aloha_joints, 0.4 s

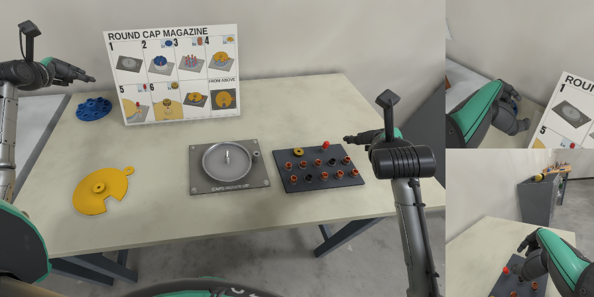R joints 3 14 -9 123 -13 -73 89, 522 -225 134, 61 35 -71, 49 -87 0, 14, tips 15 26 124, 15 67 125, 6 43 75, -10 40 66, -21 39 60. L joints 14 36 27 89 34 -56 54, 555 564 184, 67 -33 -66, -47 -88 -2, 27, tips 15 -17 124, 15 -75 125, 6 -44 75, -10 -40 66, -21 -39 59. Torso joints 341. Base. Head 13 49. Camera 93 18 533, 61 15 -77, 23 -97 -1
[0.237, 0.625, 0.467, 1.560, 0.598, -0.986, 0.941, 0.28, 0.015, -0.017, 0.124, 0.015, -0.075, 0.125, 0.006, -0.044, 0.075, -0.010, -0.040, 0.066, -0.021, -0.039, 0.059, 0.057, 0.238, -0.149, 2.141, -0.228, -1.269, 1.555, 0.15, 0.015, 0.026, 0.124, 0.015, 0.067, 0.125, 0.006, 0.043, 0.075, -0.010, 0.040, 0.066, -0.021, 0.039, 0.060, 0.341, 0.000, 0.000, 0.000, 0.235, 0.848]

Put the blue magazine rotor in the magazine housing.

[0.282, 0.676, 0.448, 1.293, 0.537, -0.908, 0.887, 0.28, 0.015, -0.018, 0.124, 0.015, -0.076, 0.125, 0.006, -0.044, 0.075, -0.010, -0.040, 0.067, -0.021, -0.039, 0.060, 0.057, 0.238, -0.149, 2.141, -0.228, -1.269, 1.555, 0.15, 0.015, 0.026, 0.124, 0.015, 0.068, 0.125, 0.006, 0.043, 0.075, -0.010, 0.040, 0.067, -0.021, 0.040, 0.059, 0.341, 0.000, 0.000, 0.000, 0.235, 0.848]
